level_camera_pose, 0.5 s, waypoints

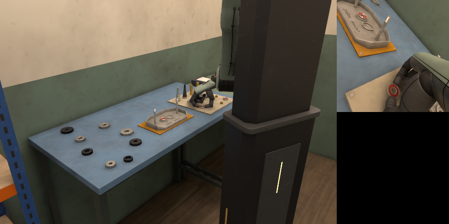R 173 595 1396, 0 100 0, -98 0 20, 15, tips 22 32 129, 23 80 130, 8 52 89, -13 48 79. Base. Camera 593, -1 40 91, 100 2 0
R543649599500600500402500520015t500500500i500500500m500500500r500500500 B500500500

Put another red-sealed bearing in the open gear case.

R543649599500600500402500520000t501504498i501495498m500500493r500500494
